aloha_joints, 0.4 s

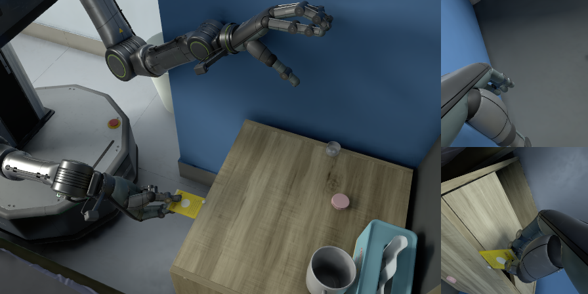R joints -2 -6 112 21 -65 143, 604 -146 -10, 86 51 -2, 1 -5 -100, 0, tips 18 43 148, 28 60 149, 8 60 149, -12 49 70, -26 48 64. L joints 32 -10 97 -13 -12 6, 816 65 350, 97 -16 -20, -21 0 -98, 114, tips 18 13 147, 25 -124 148, 5 -125 149, -15 -125 145, -33 -123 122. Torso joints 421. Camera 898 -552 842, -24 56 -79, 92 38 0
[0.560, -0.180, 1.701, -0.222, -0.217, 0.110, 1.00, 0.018, 0.013, 0.147, 0.025, -0.124, 0.148, 0.005, -0.125, 0.149, -0.015, -0.125, 0.145, -0.033, -0.123, 0.122, -0.034, -0.101, 1.949, 0.366, -1.130, 2.499, 0.00, 0.018, 0.043, 0.148, 0.028, 0.060, 0.149, 0.008, 0.060, 0.149, -0.012, 0.049, 0.070, -0.026, 0.048, 0.064, 0.421]

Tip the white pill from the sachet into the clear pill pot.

[0.560, -0.180, 1.701, -0.223, -0.217, 0.111, 1.00, 0.018, 0.013, 0.147, 0.025, -0.124, 0.148, 0.005, -0.124, 0.149, -0.015, -0.125, 0.145, -0.033, -0.123, 0.122, -0.043, -0.102, 1.952, 0.380, -1.111, 2.488, 0.00, 0.019, 0.048, 0.147, 0.027, 0.057, 0.148, 0.007, 0.057, 0.147, -0.012, 0.049, 0.071, -0.025, 0.048, 0.064, 0.421]
